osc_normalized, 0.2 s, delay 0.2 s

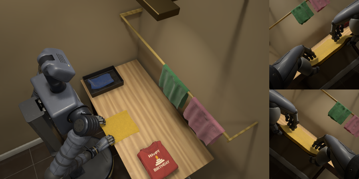R 211 -157 804, 65 6 -76, 75 8 65, 36, tips 15 21 124, 21 73 125, 4 73 125, -13 73 122, -28 75 109. L 232 -18 806, 61 -24 -76, -70 28 -65, 36, tips 15 -21 124, 21 -72 125, 4 -72 125, -12 -73 122, -27 -75 109. Base. Camera -33 -696 2248, 38 45 -81, 80 -60 4

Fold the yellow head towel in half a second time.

[-0.010, -0.016, 0.013, -0.014, 0.111, 0.001, 0.13, 0.000, 0.000, 0.000, 0.000, 0.000, 0.000, 0.000, 0.000, 0.000, 0.000, 0.007, 0.000, 0.000, 0.000, 0.000, -0.007, 0.014, 0.011, 0.046, 0.115, -0.002, 0.12, 0.000, 0.000, 0.000, 0.000, -0.010, 0.000, 0.000, -0.009, 0.000, 0.000, 0.000, 0.000, 0.000, 0.000, 0.000, 0.000, 0.000, 0.000]
